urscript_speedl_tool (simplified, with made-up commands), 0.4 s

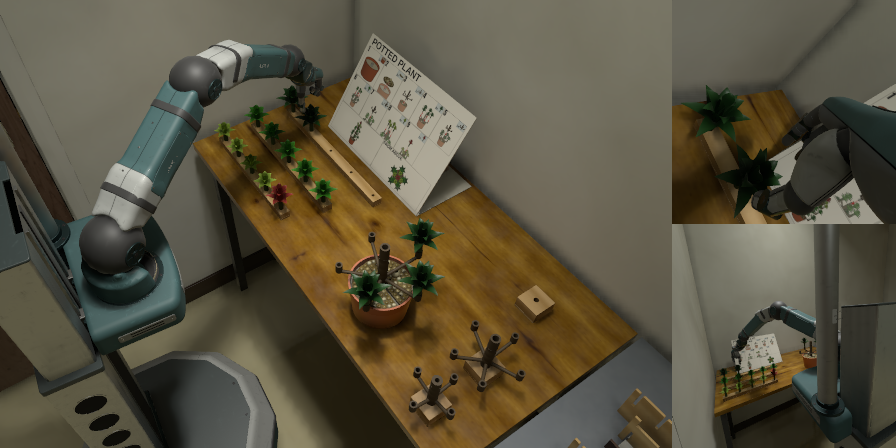R -75 1093 1343, -2 100 1, 50 0 86, 42, tips 15 8 124, 15 86 125, 7 44 74. Base. Camera 1976, 0 77 64, 100 0 0

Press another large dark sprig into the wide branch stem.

speedl(in_tool([-0.001, -0.001, 0.075, 0.00, 0.00, -0.02]), a=5)
rq_move(144)
set_thumb([0.000, 0.000, 0.000])
set_index([0.000, 0.000, 0.000])
set_middle([0.000, 0.000, 0.000])
set_base([0.000, 0.000, 0.000])
